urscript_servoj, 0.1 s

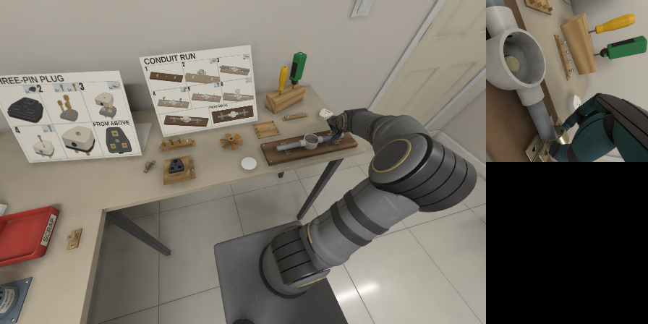R joints -91 -26 -130 107 -39 12 -24, 435 -363 53, 0 -49 -87, 100 -1 1, 11, tips 13 23 104, 13 54 105, 6 37 53. Torso joints 463. Base. Head -16 53. Camera 11 138 578, 58 -16 -80, -27 -96 0
servoj([-1.5894, -0.4598, -2.2642, 1.8595, -0.6809, 0.2156, -0.4219])
rq_move(222)
set_thumb([0.013, 0.023, 0.104])
set_index([0.013, 0.054, 0.105])
set_middle([0.006, 0.037, 0.053])
set_torso([0.463])
set_base([0.000, 0.000, 0.0000])
set_head([-0.2718, 0.9234])

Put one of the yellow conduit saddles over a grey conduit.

servoj([-1.6351, -0.4669, -2.3228, 1.8724, -0.7082, 0.1783, -0.3917])
rq_move(255)
set_thumb([0.014, 0.032, 0.102])
set_index([0.015, 0.044, 0.102])
set_head([-0.2744, 0.9225])
